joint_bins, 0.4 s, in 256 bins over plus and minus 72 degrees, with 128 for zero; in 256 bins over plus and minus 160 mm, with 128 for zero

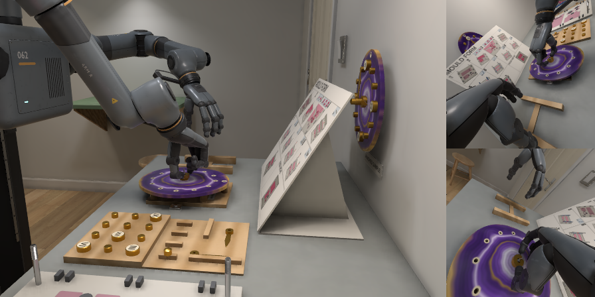R joints 120 53 -145 116 57 6 48, 535 -76 34, 1 -1 -100, 44 90 0, 14, tips 17 25 108, 26 67 109, 6 44 75, -13 40 66. L joints 67 87 -70 115 -89 43 -173, 507 157 101, 0 0 -100, -80 60 0, 82, tips 17 3 124, 28 -96 124, 6 -96 125, -17 -96 121. Torso joints 626. Base. Camera 765 -876 313, -17 95 -25, 98 18 0

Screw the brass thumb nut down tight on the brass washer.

124 128 126 116 81 144 161 36 128 128 127 128 128 128 128 128 128 128 128 128 128 128 128 128 128 128 128 218 128 128 128 128 128 128 128 128 128 128 128 128 128 128 128 128
